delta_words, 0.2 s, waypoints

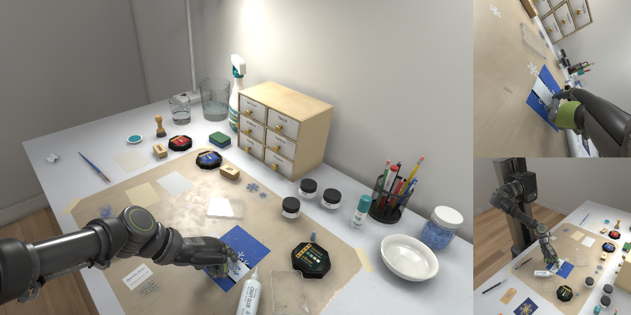R -41 546 344, 27 93 -24, 85 -11 51, 0, tips 33 71 87, 31 105 107, 6 47 62, -12 44 58, -27 42 54. Camera 553, 0 58 81, 100 -1 0

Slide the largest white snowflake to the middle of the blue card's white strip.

R left 5 down 1 away 1 tipaway 0t501500501i500499500m500499500r500500500l500500500
